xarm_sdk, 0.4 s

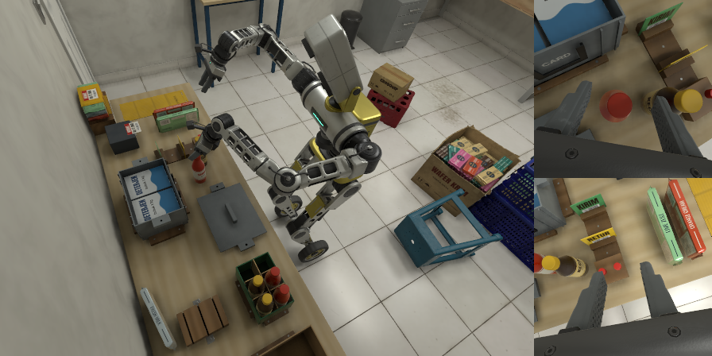R 457 -352 295, 53 -3 -85, -7 -100 -1, 37. L 569 -116 192, 45 -32 -83, -58 -81 0, 65. Base. Camera 694 647 1067, -31 -50 -81, -91 41 9
right.set_servo_cartesian([456.7, -351.7, 294.9, -179.6, -31.8, -4.3])
right.set_gripper_position(286)
left.set_servo_cartesian([569.4, -116.0, 191.8, -179.8, -33.8, -35.6])
left.set_gripper_position(502)
base.move(0.0, 0.0, 0.0)

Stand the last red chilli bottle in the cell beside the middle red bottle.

right.set_servo_cartesian([456.7, -351.5, 294.7, -179.6, -31.8, -4.3])
left.set_servo_cartesian([569.7, -116.3, 155.3, -179.8, -33.9, -35.7])
base.move(-0.1, 0.0, 0.0)
